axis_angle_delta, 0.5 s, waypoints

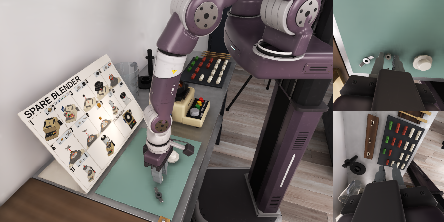R 212 -473 313, 0 0 -100, -99 -12 0, 22. L 381 318 26, -1 0 -100, -43 -90 0, 27. Base. Camera 348 817 632, 2 -81 -58, -100 -2 -1

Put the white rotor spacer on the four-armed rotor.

right position: 0.0 0.0 0.0
left position: 0.0 0.0 -0.9; rotation: 0.37 -0.93 0.05 0.2
base: 0.0 0.0 0.0
